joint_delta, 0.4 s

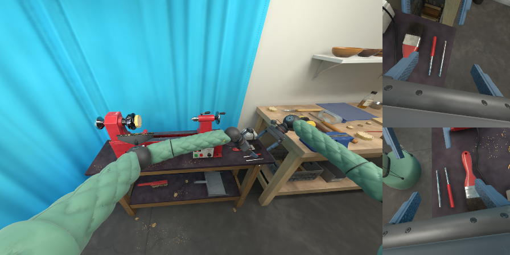R joints 31 62 -29 83 108 -91 92, 733 -547 122, -7 68 -73, 99 11 0, 106. L joints 63 0 -82 83 -112 46 -9, 686 -441 120, 4 -74 -68, -100 -5 0, 103. Torso joints 704. Base. Head -5 36. Camera 150 -16 718, 80 -7 -60, -9 -100 0

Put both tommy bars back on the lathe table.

R511506505502508485508504 L516507503517508508513507 B500500500
